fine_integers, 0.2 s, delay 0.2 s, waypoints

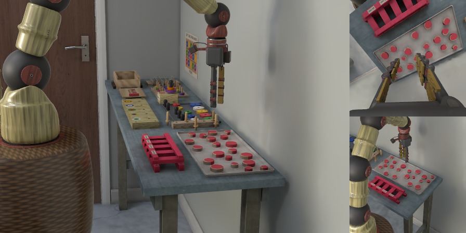R 646 -18 204, 0 0 -100, 69 72 0, 47. Base. Camera -275 -1408 600, 47 84 -27, 88 -48 1
64610,-1839,20359,11729,29102,-9,4671,0,0,0

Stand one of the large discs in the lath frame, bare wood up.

64610,-1839,16859,11729,29101,-20,4670,-6,-1,0
